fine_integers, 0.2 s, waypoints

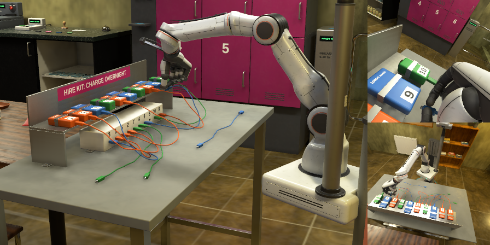R 788 70 943, 19 6 -98, 42 -91 2, 0, tips 26 52 155, 26 79 157, 9 64 87, -14 62 78, -32 60 71. Base. Camera -797 1453 1401, 70 -66 -28, -68 -73 0
78763,6981,94318,-30304,-6678,-3115,0,2644,5168,15544,2574,7948,15746,929,6392,8748,-1439,6193,7830,-3174,5984,7104,0,0,0

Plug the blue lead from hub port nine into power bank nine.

78131,6523,95212,-30280,-6519,-2959,0,2774,6484,14841,2784,6754,15054,926,6389,8759,-1457,6217,7812,-3100,6007,7135,0,-1,0
